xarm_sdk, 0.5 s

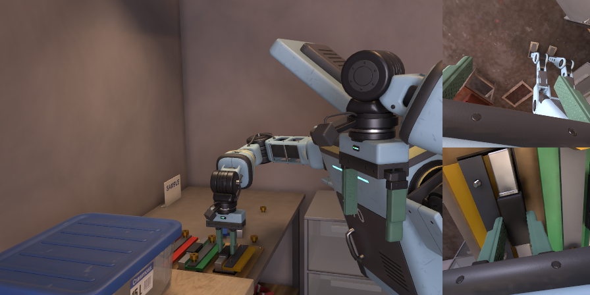R 382 -313 51, 1 0 -100, 85 -52 0, 28. L 311 368 365, 0 1 -100, 0 -100 -1, 110. Base. Camera 653 941 589, -20 -96 -17, -98 21 -3
right.set_servo_cartesian([381.9, -313.2, 50.7, 179.8, -0.3, 58.7])
right.set_gripper_position(216)
left.set_servo_cartesian([311.2, 367.8, 364.7, -179.6, 0.2, 0.0])
left.set_gripper_position(850)
base.move(0.0, 0.0, 0.0)

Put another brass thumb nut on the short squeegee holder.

right.set_servo_cartesian([381.5, -314.0, 49.3, 180.0, 0.3, 58.7])
right.set_gripper_position(301)
left.set_servo_cartesian([311.0, 367.7, 364.1, -179.6, 0.2, 0.0])
